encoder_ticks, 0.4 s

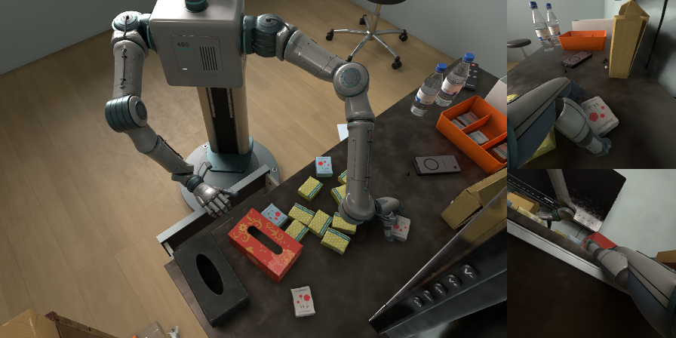R joints 84 -7 14 92 -73 100 -37, 446 96 518, 42 66 -63, 51 40 76, 0, tips 65 96 79, 22 70 106, 5 73 112, -12 68 107, -30 61 93. L joints 86 60 59 64 28 103 -35, 501 629 601, 30 49 -82, 86 -51 1, 57, tips 15 4 122, 16 -99 120, 6 -36 87, -9 -31 78, -19 -32 70. Torso joints 589. Camera 958 257 1555, -55 -7 -83, -8 100 -3
3000,1968,2208,3091,1217,3187,1624,0,65,96,79,22,70,106,5,73,112,-12,68,107,-30,61,93,3031,2731,2725,2779,2370,3214,1650,57,15,4,122,16,-99,120,6,-36,87,-9,-31,78,-19,-32,70,589

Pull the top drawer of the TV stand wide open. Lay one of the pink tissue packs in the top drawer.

3001,1967,2208,3091,1218,3185,1625,0,65,96,79,23,71,105,5,73,112,-12,68,107,-30,61,93,3011,2718,2730,2755,2382,3194,1658,57,15,5,122,16,-99,119,6,-37,87,-9,-31,78,-18,-32,71,589
